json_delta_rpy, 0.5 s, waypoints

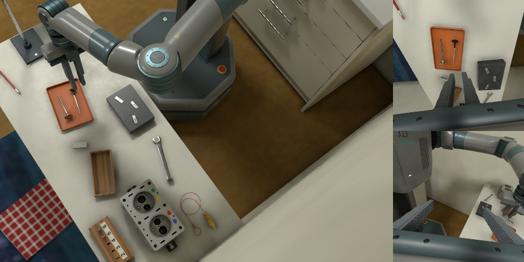R 361 -176 321, -20 89 -40, 98 21 0, 128. L 606 61 146, 17 32 -93, -98 18 -12, 19. Camera 853 629 1357, -31 -15 -94, -68 72 11

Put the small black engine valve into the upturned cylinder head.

{"right": {"position": {"x": -0.2, "y": -0.5, "z": -0.4}}, "left": {"position": {"x": -3.5, "y": -61.6, "z": -61.5}, "rotation": {"roll": 6.5, "pitch": 5.6, "yaw": -13.1}}}
